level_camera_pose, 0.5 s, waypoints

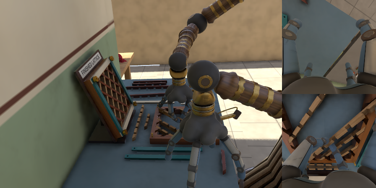R 127 656 1110, 0 100 0, -80 0 -59, 6, tips 0 -13 178, 143 0 159, 0 13 178, -144 0 158. L 136 543 641, 0 100 0, 89 0 -46, 195, tips 0 110 179, 110 0 179, 0 -110 179, -110 0 179. Base. Camera 713, -4 42 91, 100 9 0
R532664528500600500420500441006t500500500i500500500m500500500r500500500 L534636410500600500589500454195t500500500i500500500m500500500r500500500 B500500500

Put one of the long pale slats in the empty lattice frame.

R532667527500600500420500440000t500513492m500480487
